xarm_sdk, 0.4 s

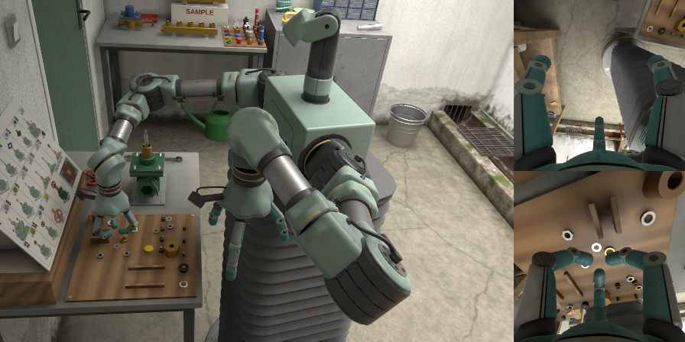R 513 -121 51, 0 0 -100, -84 -55 1, 21, tips 0 -18 133, 16 9 133, -16 9 132. L 278 300 365, 0 0 -100, 50 -87 0, 142, tips 0 82 147, 71 -41 147, -71 -41 147. Base. Camera 487 890 967, -29 -77 -57, -95 29 9
right.set_servo_cartesian([513.3, -120.5, 50.9, 179.7, -0.1, -56.8])
right.set_gripper_position(123)
right.move_thumb(0.0, -18.3, 132.8)
right.move_index(15.9, 9.1, 132.6)
right.move_middle(-15.7, 9.2, 132.4)
left.set_servo_cartesian([278.2, 299.6, 365.5, 180.0, 0.0, 29.7])
left.set_gripper_position(850)
left.move_thumb(0.0, 82.0, 146.6)
left.move_index(71.1, -41.0, 146.5)
left.move_middle(-71.1, -41.0, 146.5)
base.move(0.0, 0.0, 0.0)

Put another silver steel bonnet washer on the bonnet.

right.set_servo_cartesian([513.8, -113.3, 33.7, 180.1, 0.0, -57.8])
right.set_gripper_position(125)
right.move_thumb(0.0, -18.3, 132.2)
right.move_index(15.9, 9.0, 132.0)
right.move_middle(-15.8, 9.1, 131.9)
left.set_servo_cartesian([278.2, 299.1, 365.6, 180.0, 0.0, 29.7])
base.move(0.0, 0.1, 0.0)
